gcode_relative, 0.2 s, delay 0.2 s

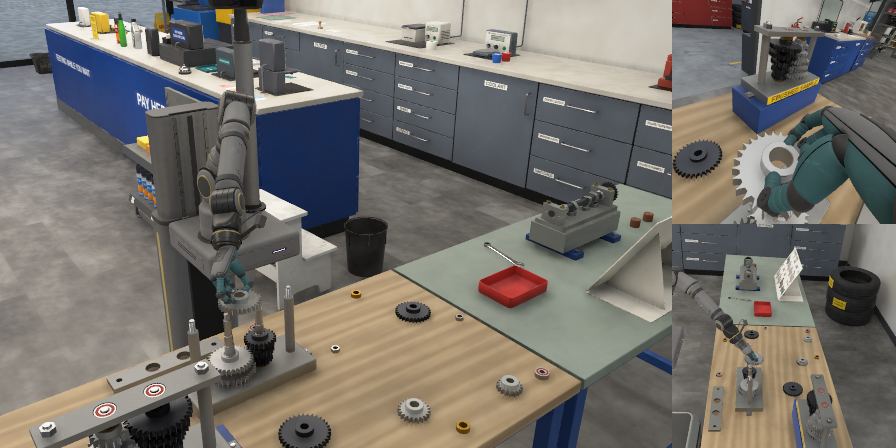R 566 -213 1040, 49 21 -85, 38 -92 0, 19, tips 14 17 91, 15 59 92, 5 38 52. Base. Camera 1614 -727 1733, -74 53 -41, 59 81 0

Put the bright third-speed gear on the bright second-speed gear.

G91 G1 X-0.4 Y-0.8 Z0.7 A0.0 B0.0 C0.0 S4.3
